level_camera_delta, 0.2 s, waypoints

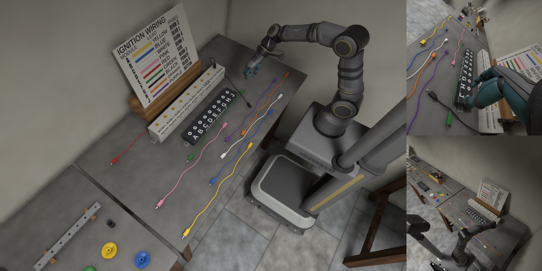R 230 844 850, -3 100 -4, -86 -5 -50, 17, tips 13 19 105, 13 59 105, 6 37 62. Base. Camera 1873, 1 85 52, 100 -1 0

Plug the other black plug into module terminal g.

R502530496481503488501t500500500i500500500m500500500 B500500500
